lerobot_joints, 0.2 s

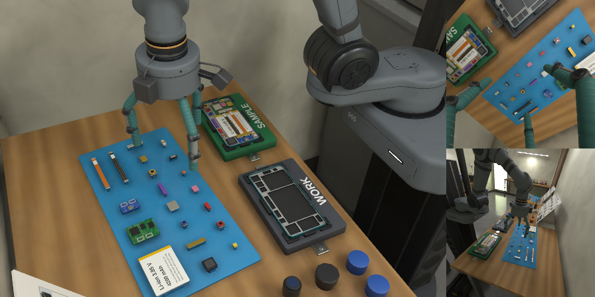R joints 12 -5 13 112 -19 64 -29, 519 -78 95, -1 -2 -100, -8 100 -2, 127. Torso joints 627. Base. Camera 698 519 648, -31 -67 -67, -91 42 0
{"j1.pos": 12.2, "j2.pos": -4.9, "j3.pos": 13.1, "j4.pos": 112.2, "j5.pos": -18.8, "j6.pos": 64.4, "j7.pos": -28.7, "grip.pos": 99, "t1.pos": 627.1, "forward.pos": 0.0, "left.pos": 0.0, "turn_left.pos": 0.0}

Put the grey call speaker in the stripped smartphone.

{"j1.pos": 12.2, "j2.pos": -4.5, "j3.pos": 13.5, "j4.pos": 114.3, "j5.pos": -19.2, "j6.pos": 60.9, "j7.pos": -27.0, "grip.pos": 69, "t1.pos": 627.1, "forward.pos": 0.1, "left.pos": 0.0, "turn_left.pos": 0.0}
